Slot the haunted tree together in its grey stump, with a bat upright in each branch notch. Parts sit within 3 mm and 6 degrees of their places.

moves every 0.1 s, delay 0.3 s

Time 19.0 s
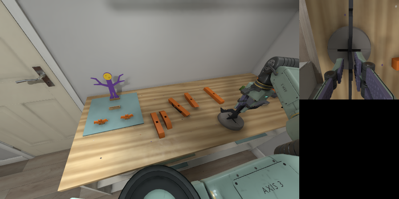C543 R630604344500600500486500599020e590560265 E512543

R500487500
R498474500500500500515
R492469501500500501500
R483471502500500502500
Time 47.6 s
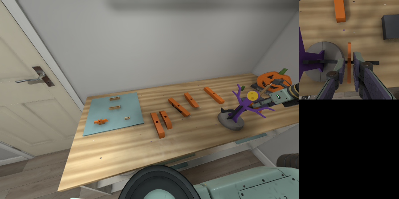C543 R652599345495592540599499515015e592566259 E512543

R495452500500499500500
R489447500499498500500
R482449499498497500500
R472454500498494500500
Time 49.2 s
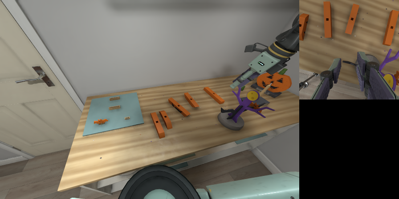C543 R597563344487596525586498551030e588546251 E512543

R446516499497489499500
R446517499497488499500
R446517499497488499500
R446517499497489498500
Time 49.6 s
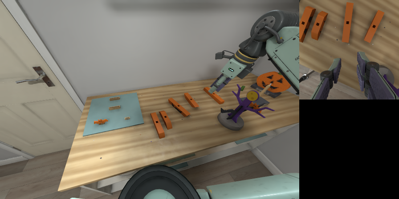C543 R574570344487598518577498564030e588547250 E512543

R445517499497489498500
R447516498498489498500
R447516498498489498500
R447516498498489498500
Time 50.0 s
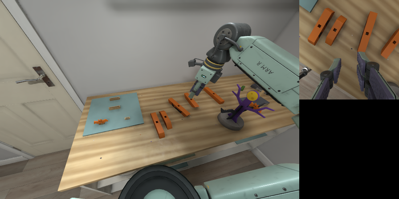C543 R551577343488599512565499576030e588547256 E512543

R447516499498488498500
R447516499498489497500
R447516498498489497500
R447516498499489498500e483501540
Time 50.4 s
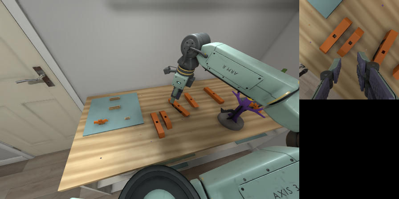C543 R528584343491599507551499586030e586545266 E512543

R448516498499489498500e481509545
R447516499499489497500e476505546
R447515498499489497500
R447515498499488497500
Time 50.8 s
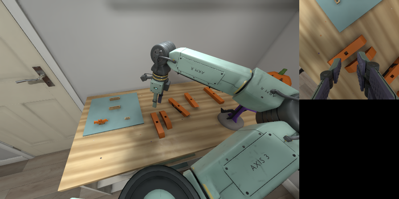C543 R506591342494600503537499593030e579543281 E512543

R447515498499488497500e463511547
R446514498500489497500e459515547
R447515498500489497500
R447514498500489497500
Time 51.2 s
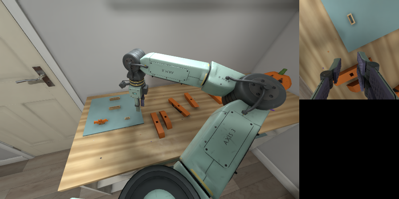C543 R483597342500600500520500598030e567543300 E512543

R446514498500489497500
R447514498500489497500
R447514497500488497500
R447513497501488497500
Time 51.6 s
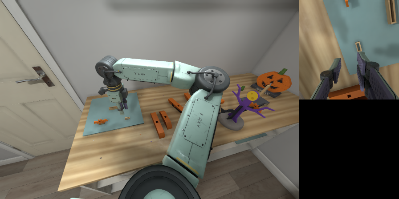C543 R460603341505600500504500600030e548547318 E512543

R450513497501489497500
R458511498501491498500
R466510498501492499500
R477507499501495499500
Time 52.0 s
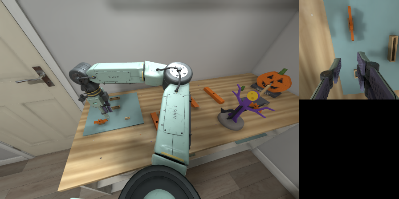C543 R438609339511599501487500599030e524548328 E512543

R487506500501497499500
R493503500500498500500
hold
hold
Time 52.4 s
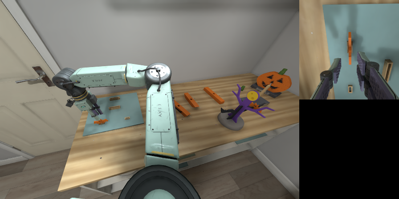C543 R425613339514599503478500597030e508550332 E512543

hold
R501508500501500500485
R501517501
R501521501
R501519500
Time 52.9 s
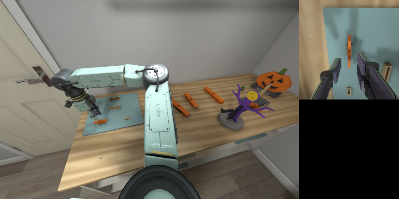C543 R424614339513599503476500597030e506550332 E512543

R501514499
R500509500
hold
R500501500
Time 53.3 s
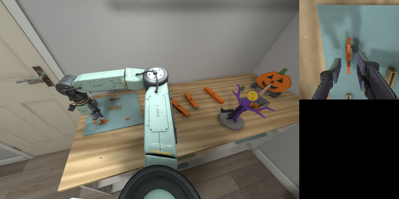C543 R424621339514599504476500597030e506553333 E512543

R500500500500500500485
hold
hold
hold
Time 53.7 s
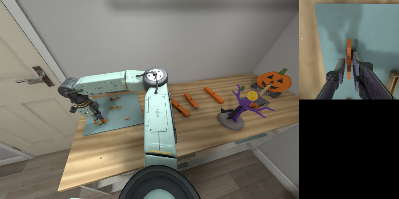C543 R424623339514599504476499597015e506555333 E512543

hold
hold
hold
hold
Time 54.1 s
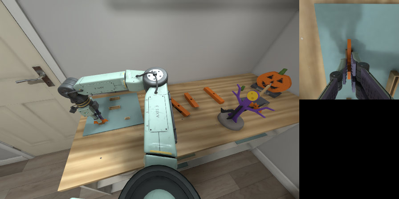C543 R424624339514599504476499597006e506555333 E512543

hold
hold
R500491500
R503481500500501500500
